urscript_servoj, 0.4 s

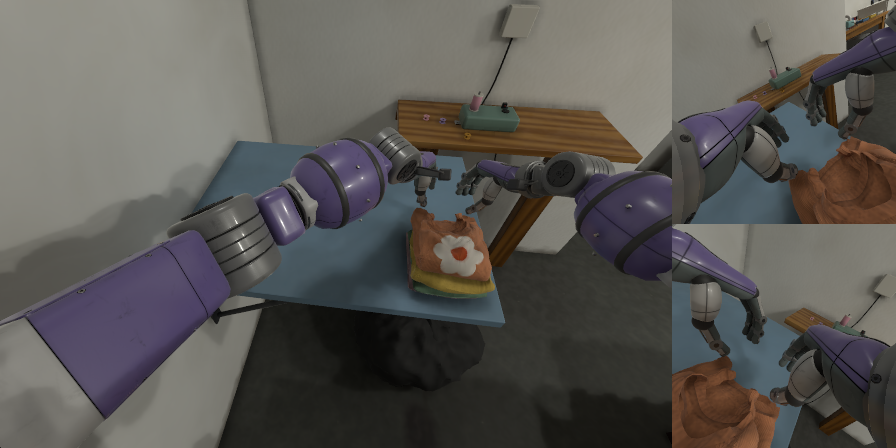R joints 79 39 -59 62 78 -38 0, 672 -211 91, 8 29 -95, 96 24 16, 37, tips 15 21 124, 21 72 126, 4 73 126, -12 73 122. L joints 84 -2 -63 48 38 -42 37, 672 -120 99, 8 -29 -95, -95 26 -16, 37, tips 15 -21 124, 21 -73 125, 4 -73 126, -13 -73 122. Torso joints 460. Base. Head 8 48. Camera 151 11 545, 66 9 -74, 14 -99 0
servoj([1.3728, 0.6747, -1.0293, 1.0888, 1.3662, -0.6715, -0.0002]) # right
rq_move(157) # right
set_thumb([0.015, 0.021, 0.124]) # right
set_index([0.021, 0.072, 0.126]) # right
set_middle([0.004, 0.073, 0.126]) # right
set_ring([-0.012, 0.073, 0.122]) # right
servoj([1.4607, -0.0340, -1.0955, 0.8291, 0.6574, -0.7288, 0.6489]) # left
rq_move(158) # left
set_thumb([0.015, -0.021, 0.124]) # left
set_index([0.021, -0.073, 0.125]) # left
set_middle([0.004, -0.073, 0.126]) # left
set_ring([-0.013, -0.073, 0.122]) # left
set_torso([0.460])
set_base([0.000, 0.000, 0.0000])
set_head([0.1388, 0.8361])

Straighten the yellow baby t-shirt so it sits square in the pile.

servoj([1.3957, 0.6717, -1.0478, 1.0680, 1.4010, -0.6288, -0.0290]) # right
set_thumb([0.015, 0.020, 0.124]) # right
servoj([1.5011, -0.0195, -1.1755, 0.8213, 0.6733, -0.6686, 0.7077]) # left
rq_move(157) # left
set_middle([0.004, -0.074, 0.125]) # left
set_ring([-0.012, -0.073, 0.121]) # left
set_base([0.000, 0.000, 0.0001])
